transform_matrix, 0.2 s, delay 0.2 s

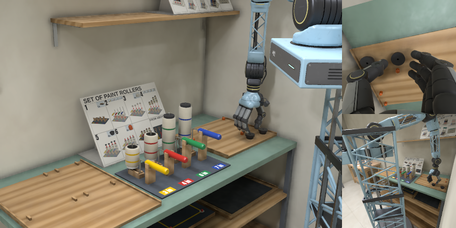R 119 -601 74, 0 0 -100, 86 51 0, 57, tips 0 -41 176, 30 38 178, 0 39 178, -30 39 178. Base. Camera 507 1262 750, 0 -95 -32, -100 0 1
matrix: -0.511 0.860 0.000 0.119 0.860 0.511 -0.002 -0.601 -0.002 -0.002 -1.000 0.074; gripper: 0.057; thumb: 0.000 -0.041 0.176; index: 0.030 0.038 0.178; middle: 0.000 0.039 0.178; ring: -0.030 0.039 0.178
base: 0.000 0.000 0.000

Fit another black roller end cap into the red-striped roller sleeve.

matrix: -0.511 0.860 -0.001 0.116 0.860 0.511 -0.002 -0.604 -0.002 -0.002 -1.000 0.053; thumb: 0.000 -0.041 0.175; index: 0.030 0.039 0.178
